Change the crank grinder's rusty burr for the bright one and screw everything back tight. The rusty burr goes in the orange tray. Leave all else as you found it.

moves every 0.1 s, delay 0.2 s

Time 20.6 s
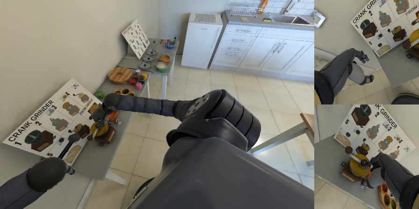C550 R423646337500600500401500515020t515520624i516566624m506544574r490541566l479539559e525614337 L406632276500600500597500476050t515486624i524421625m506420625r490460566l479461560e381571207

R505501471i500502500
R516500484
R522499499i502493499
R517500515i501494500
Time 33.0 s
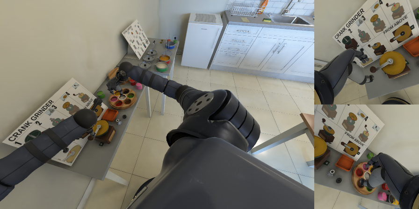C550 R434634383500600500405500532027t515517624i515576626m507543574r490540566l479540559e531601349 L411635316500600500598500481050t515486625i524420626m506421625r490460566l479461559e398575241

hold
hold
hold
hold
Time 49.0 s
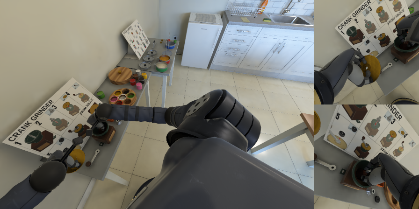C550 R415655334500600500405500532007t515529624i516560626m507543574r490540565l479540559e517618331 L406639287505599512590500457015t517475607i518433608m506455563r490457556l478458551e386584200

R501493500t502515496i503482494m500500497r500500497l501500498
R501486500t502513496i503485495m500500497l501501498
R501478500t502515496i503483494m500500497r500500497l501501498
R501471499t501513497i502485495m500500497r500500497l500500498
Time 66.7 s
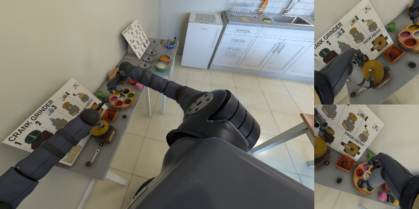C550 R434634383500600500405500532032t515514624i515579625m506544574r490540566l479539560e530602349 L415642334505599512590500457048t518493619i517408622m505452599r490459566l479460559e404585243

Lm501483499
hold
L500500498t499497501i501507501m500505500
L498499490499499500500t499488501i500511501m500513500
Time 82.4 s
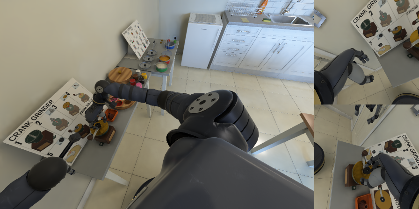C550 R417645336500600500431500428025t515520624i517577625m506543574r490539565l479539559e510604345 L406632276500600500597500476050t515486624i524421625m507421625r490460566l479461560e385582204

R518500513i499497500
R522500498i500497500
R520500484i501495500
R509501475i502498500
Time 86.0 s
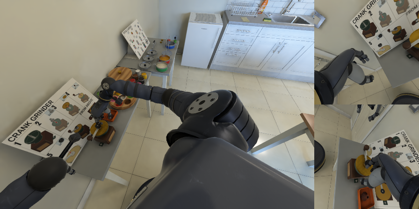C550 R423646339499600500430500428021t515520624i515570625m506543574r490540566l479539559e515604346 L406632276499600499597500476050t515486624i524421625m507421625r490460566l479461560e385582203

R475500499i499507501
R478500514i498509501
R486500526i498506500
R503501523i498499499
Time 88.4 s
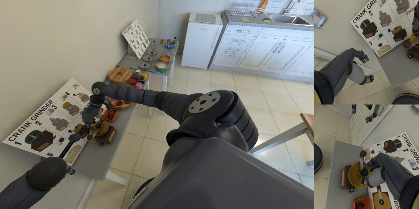C550 R414646334500600500431500428017t515524624i516569626m506543574r490540566l479539559e506604343 L406632276500600500597500476050t515486624i524421625m507421625r490460566l479461560e385582204

Rt500503500i500494500
Rt499500500i500498499
Rt501512497i502487496m500500499r500500499l500500499
Rt502525492i504475490m500500497r500500497l500500498
R500499500500501500500t504533487i506468485l501500497
R501499500500509500500m500500497r500500497
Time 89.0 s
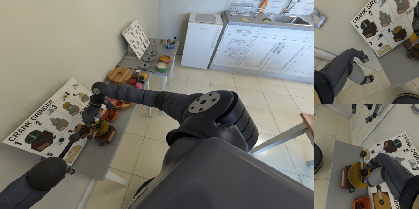C550 R414646334500600500431500428012t515527624i516564625m506543573r490540565l479539559e506604343 L406632276500600499597500476050t515486624i524421625m507421625r490460566l479461560e385582204

R501499501500518500500t505532487m500500497r500500497l501501497
R500499501500528500500i506469486m500500497r500500497
R500499501500533500500m500500497r500500497l500500498
R500499501500527500500m500500497r500500497l500500498
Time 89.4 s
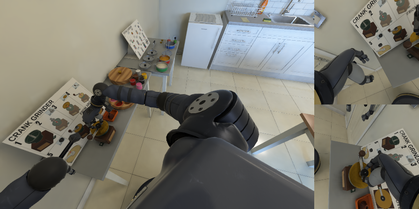C550 R415646334500600500421500438010t513528624i515563625m506544570r490540562l479539556e510606343 L406632276500600500597500476050t515486624i524421625m507421625r490460566l479461560e385582204

R500499501500518500500
R500499500500514500500t509532487m500500497r499501498l500501498
R500499499500512500500
R501499498500512500500
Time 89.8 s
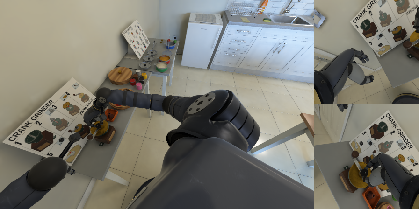C550 R414646334500600499404500473009t512529624i516563625m506544566r491540559l479540553e515609341 L406632276500600499597500476050t515486624i524421625m507421625r490460566l479461560e385582204

R501499498500513500500t510532487m500501498r500501499l500501499
R501499498500513500500
R501499498500512500500
R501499498500512499500t513532487i505471486r500501499
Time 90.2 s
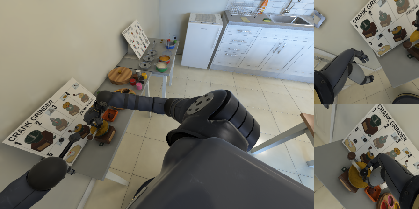C550 R414646334499600499400499495009t510529623i516562625m506544563r490541557l478541552e517612338 L406632276500600499597500476050t515486624i524421625m507421625r490460566l479461560e385582203

R501499498500513499500
R500499497500513500500
R500499497500512500500t515532487r500501499
R500499497500512499500
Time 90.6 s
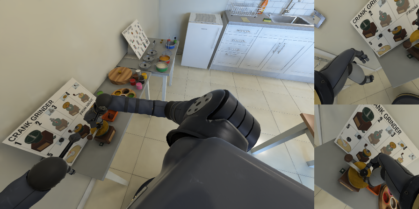C550 R415646334499600499401500514009t509529623i516562625m506545563r490542556l478541551e517615334 L406632276500600499597500476050t515486624i524421625m507421625r490460566l479461560e385582203

R500499497500513499500
R500499497500513500500
R500499496500513500500t517532486
R500499496500513499500
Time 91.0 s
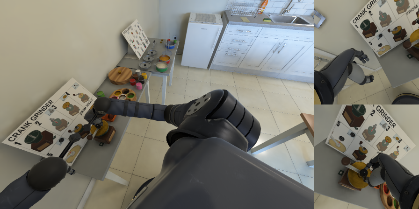C550 R415646335500600500405500530009t509529623i517561625m506545563r490543556l478541551e516617332 L406632276500600499597500476050t515486624i524421625m507421625r490460566l479461560e385582203

R500499496500514499500
R499499496500523500500
R499499496500533500500t518532486i504472487
R499499495500538499500e474508474
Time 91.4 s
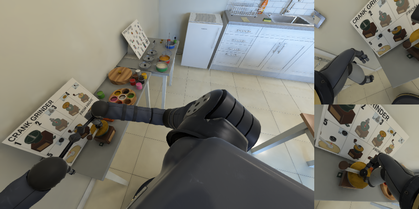C550 R415646335500600500415500552008t509530623i517561625m506545563r490543556l478541551e513620325 L406632276500600499597500476050t515486624i524421625m507421625r490460566l479461560e385582203

R498499495500537499500t520533486i504472487e473500486
R495499493499527500500t508529488i505472486e477497492
R494499494500517500500e482498491
R493498493500513500500e484499490
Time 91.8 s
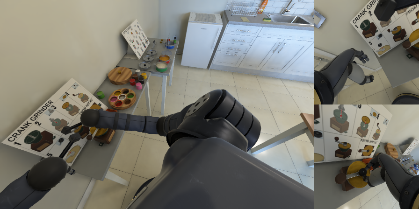C550 R415646335500600500453500589005t510532623i516559624m506545563r490543556l478541551e503622318 L406632276499600499597500476050t515486624i524421625m507421625r490460566l479461560e384582203

R494498493499512500500
R495498494499512500500t515527490 L499500498
R495498494500512499500
R496498494500515499500
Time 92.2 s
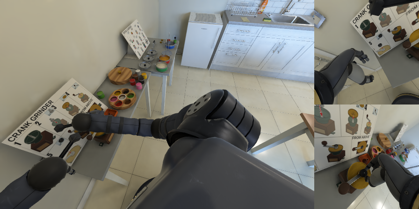C550 R415647335499600500474500596003t504533622i516558624m506545562r490543556l478541551e499622315 L406632276499600499597500476050t515486624i524421625m507421625r490460566l479461560e385582203

R496498494499517500500t518526490
R495498494499511500500 L499500499
hold
Rt520524490
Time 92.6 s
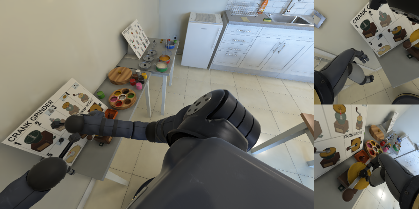C550 R416647335500600500494500600001t502535621i516558624m506545562r490543556l478541551e495621311 L406632276500600499597500476050t515486624i524421625m507421625r490460566l479461560e385582203

Rt514527489i506471486
Rt513526489
Rt511517494i503481492m500500502r500499502l500500501
R492497494t511498501i501501499m500499507r500498506l500499503
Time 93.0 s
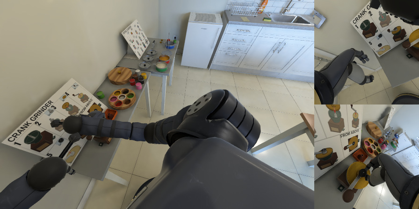C550 R416647335500600500498500600000t505537621i516557624m506545562r490543556l478541551e493621310 L405632276499600499597501476050t515486624i524421625m507421625r490460566l479461560e384582203

R492496495t510485503i499514501m500497508r500497507l501498507
R492496495t511483503i499516501m500500508r500499507l500499504
Rt513484503i499515501
R498499498500498499500t507493501i500506500m500501504r500500502l500500502
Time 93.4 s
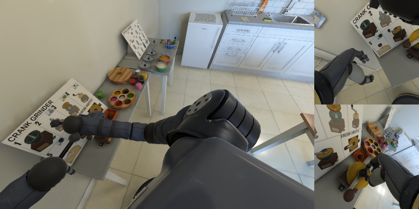C550 R415646335500600500498500600005t505532622i516562625m506543568r490541561l478540554e493621310 L406632276499600499597500476050t515486624i524421625m507421625r490460566l479461560e385582203

R501499500500491500500t501499500i500500499r500500502
R503500501500481500500t498502500i500498500
R502501501499471500500l500500501
R500500500499463500500t499502500e529499527 L501500500
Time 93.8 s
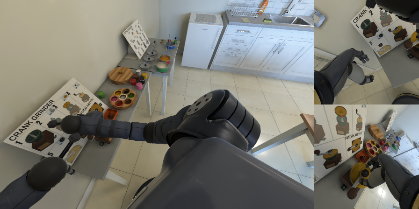C550 R415645334500600500487500599025t517518625i515574625m506543574r490540566l478540558e497621313 L406632276500600500597500476050t515486624i524421625m507421625r490460566l479461560e385582204

R500500499500460500500i500499500
R500500499500461500500 L500500500
R500500500500467500500
R500499500500476501500l501499501
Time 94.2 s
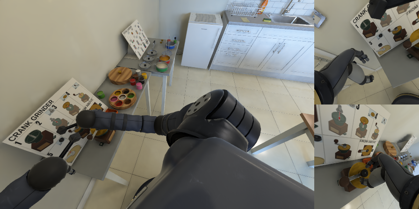C550 R415645334500600500437500578023t516520625i515574625m507543574r490540566l478540559e509620324 L406632276500600500597500476050t515486624i524421625m507421625r490460566l479461560e385582204

R500499500499487501500
hold
hold
R500500500500500500500
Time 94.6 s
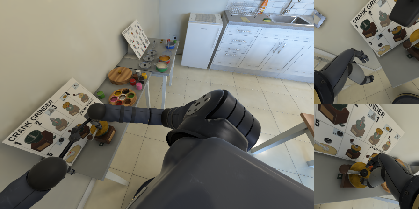C550 R414645334500600500417500555023t516521625i515573625m507543574r490540566l479539560e513618329 L406632276500600499597500476050t515486624i524421625m507421625r490460566l479461560e385582204

Rt499504500i500496500
R500501500t499505500i500495500
R500502500t500505500i500495500
R500502499t500505500i500495500
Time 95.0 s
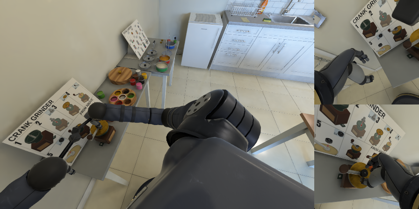C550 R414645334500600500417500555018t515524625i515570625m507543574r490540566l479539560e513618329 L406632276500600499597500476050t515486624i524421625m507421625r490460566l479461560e385582204

R500502499t500505500i500495500
Rt500500499i500495500
Rt500499500i500495500
Rt501507498i501494498m500500499
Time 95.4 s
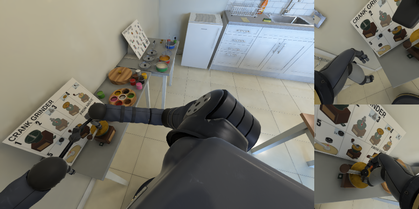C550 R414646334500600500417500555013t515526624i515565626m507543574r490540566l479539560e513618329 L406632276500600500597500476050t515486624i524421625m507421625r490460566l479461560e385582204

Rt502521495i503482494m500500497r500500497l500501498
Rt503532488i505472487l501500497
Rt504534486i506470486m500500497r500500497l501500497
Rt504534486i505469485m500500497r500500497l501500497
Rm500500497r500500497
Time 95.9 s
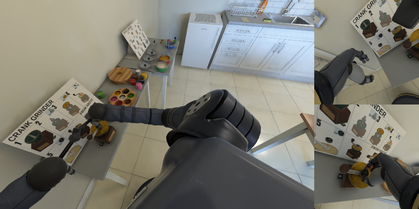C550 R415646334500600500417500555009t515529624i516563625m507543572r490540564l479539558e513618329 L406632276500600499597500476050t515486624i524421625m507421625r490460566l479461560e385582204

Rm500500497r500500497l500500498
R500500500500501500500m500500497r500500497l500500498
R500500500500505500500
R500500500500510500500m500500497r499501497l500501498
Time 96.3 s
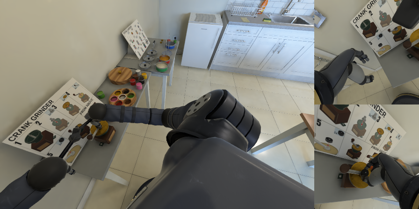C550 R415646334500600500417500555009t514529624i516563625m507544569r491540561l479539555e513618329 L406632276500600499597500476050t515486624i524421625m507421625r490460566l479461560e385582204

R500500500500516500500
R500500500500520500500t507533486m500500497l500501498
R500500500500522500500e485503487
R500500501500523499500t510533486m500501498r500501499l500501499
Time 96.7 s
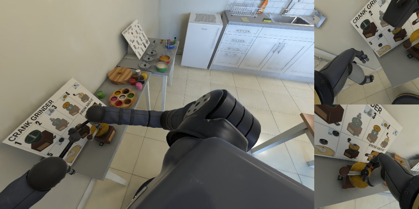C550 R415646334500600500429500570009t511529624i517563625m507544565r490541557l479540552e509621324 L406632276500600499597500476050t515486624i524421625m507421625r490460566l479461560e385582204

R501499501500523499500
R501499501501522500500t515533486i504470486r500502499
R501499501501522500500
R502499501500522499500t520533486l500501500
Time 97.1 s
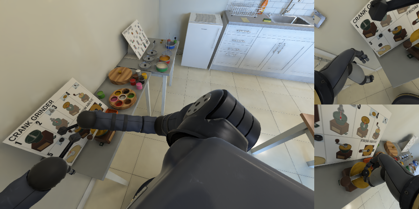C550 R414646334500600499453501588008t506530623i518562625m507544563r490541557l478541551e504622319 L406632276500600499597500476050t515486624i524421625m507421625r490460566l479461560e386582204

R503499501500516499500t521534486i504472487
R503499500500509499500
R503499500500506499500t522535485
R503499500500505500500
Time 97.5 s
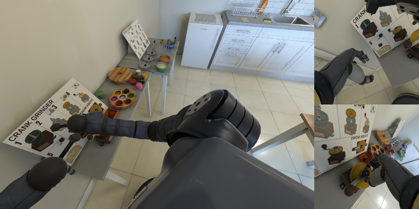C550 R414646334499600500479500598008t504530623i517562625m507545563r490543556l478542551e498622313 L406632276500600499597500476050t515486624i524421625m507421625r490460566l479461560e386582204

R503499500500505500500t524535485
R503499500500505499500
R501499500500498500500t525535484
hold
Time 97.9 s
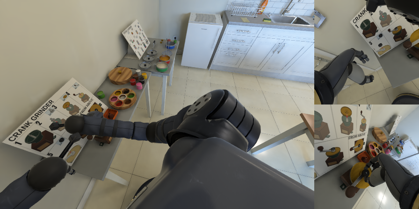C550 R414646334499600500486500599008t505530623i518562625m507545563r490543556l478542551e496622312 L406632276500600499597500476050t515486624i524421625m507421625r490460566l479461560e386582204

hold
Rt500519491i504472486
Rt490501502i504475487
hold
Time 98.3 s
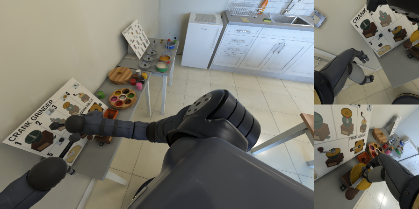C551 R414647335499600500485500599000t530561610i517554623m507545563r490543556l478542551e497621311 L406632276500600499597500476050t515486624i524421625m507421625r490460566l479461560e386582203

Rt494497503i504480490
R504497493t490483508i501495498m500500504r500499502l500499501
R505494494t491461511i498518503m500499509r500497505l501498505
R505488494t490453510i498530503m500499507r500498509
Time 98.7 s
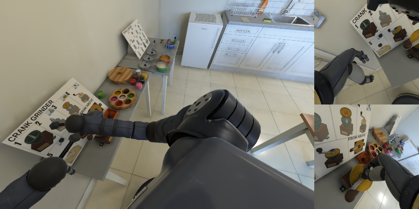C550 R414647335499600500485499599000t527559613i517555623m507545563r490543556l478542551e497621312 L406632276500600499597500476050t515486624i524421625m507421625r490460566l479461560e386582203

R504482495t490453507i498530501
R501481497500497500500t493465501i500516500m499500502r500500504l500500502
R500478502500493500500t497489500i500503500m499500504r500500502l500500502
R504475509500488499500t500501501i501498500
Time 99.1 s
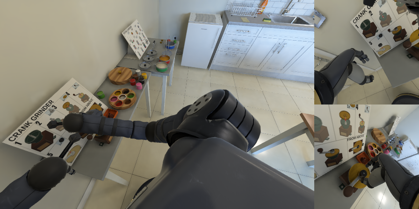C550 R414642334499600500485500599031t517517624i514582626m507543570r490540564l479540556e494621313 L406632276500600500597500476050t515486624i524421625m507421625r490460566l479461560e385582204

R512475518500485499500t501506501l500500502
R521481530499483500500i500499499e526495530
R527487537499482500500t500502500e536495533
R529490540500482500500l501499501e540493531
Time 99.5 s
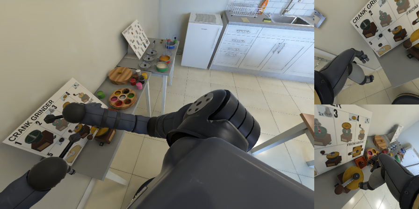C550 R418630339500600500466500594041t515508625i515584626m506543574r490540566l478540558e501619323 L406632276500600500597500476050t515486624i524421625m507421625r490460566l479461560e386582204

R528491540500482500500
R526491538500483500500
R522491532500486500500
R516494523500490500500
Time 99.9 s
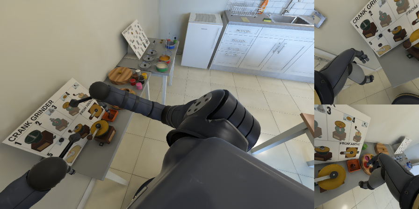C550 R430626357500600500441500581039t515509625i515584625m506543574r490540566l479539560e518615335 L406632276500600500597500476050t515486624i524421625m507421625r490460566l479461560e385582203

R510497514500494500500
hold
R501500501
R500500500500500500500
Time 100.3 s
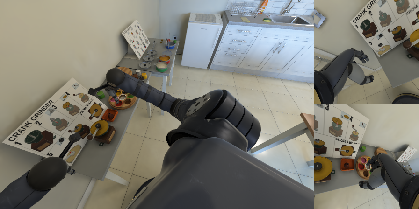C550 R436624366500600500431500572039t515509625i515584625m506543574r490540566l479539560e524612339 L406632276500600499597500476050t515486624i524421625m507421625r490460566l479461560e385582204

hold
hold
hold
hold
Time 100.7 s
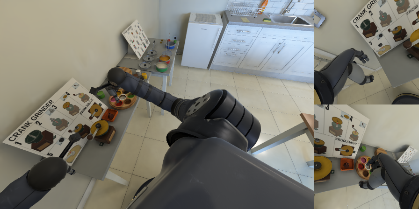C550 R436624366500600500431500572039t515509625i515584625m506543574r490540566l479539560e524612339 L406632276500600499597500476050t515486624i524421625m507421625r490460566l479461560e385582204

hold
hold
hold
hold
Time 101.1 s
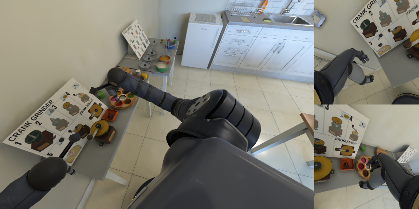C550 R436624366500600500431500572039t515509625i515584625m506543574r490540566l479539560e524612339 L406632276500600499597500476050t515486624i524421625m507421625r490460566l479461560e385582204

hold
